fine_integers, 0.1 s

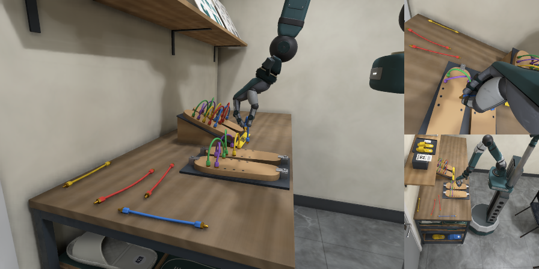R 460 129 163, -15 24 -96, 97 -13 -19, 3, tips 16 37 124, 23 54 125, 6 55 125. Base. Camera 219 822 307, 48 -84 -25, -87 -50 1
45957,12916,16300,-21652,-18611,-581,281,1583,3706,12374,2348,5449,12528,600,5525,12516,0,0,0

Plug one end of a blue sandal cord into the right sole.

47306,7395,16373,-22527,-17000,285,0,1595,5008,11931,2183,4733,12263,570,4734,12112,11,0,0
